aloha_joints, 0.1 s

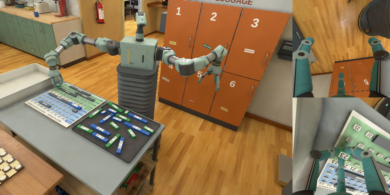R joints 65 104 -91 89 -104 77 74, 218 -682 53, 0 0 -100, 39 92 0, 20, tips 0 -16 145, 16 9 145, -17 10 145. L joints 98 22 72 114 33 125 88, 182 580 257, 0 0 -100, 0 -100 0, 142, tips 0 82 147, 71 -41 147, -71 -41 147. Torso joints 356. Base. Camera 1433 314 904, -82 -13 -56, -20 98 6
[1.714, 0.382, 1.254, 1.992, 0.570, 2.185, 1.529, 1.00, 0.000, 0.082, 0.147, 0.071, -0.041, 0.147, -0.071, -0.041, 0.147, 1.135, 1.823, -1.593, 1.550, -1.820, 1.336, 1.291, 0.14, 0.000, -0.016, 0.145, 0.016, 0.009, 0.145, -0.017, 0.010, 0.145, 0.356, 0.000, 0.000, 0.000]

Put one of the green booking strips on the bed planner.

[1.714, 0.382, 1.254, 1.992, 0.570, 2.185, 1.528, 1.00, 0.000, 0.082, 0.147, 0.071, -0.041, 0.147, -0.071, -0.041, 0.147, 1.133, 1.812, -1.617, 1.541, -1.806, 1.303, 1.302, 0.04, -0.001, -0.008, 0.141, -0.014, 0.002, 0.126, 0.013, 0.001, 0.126, 0.356, 0.000, 0.000, 0.000]
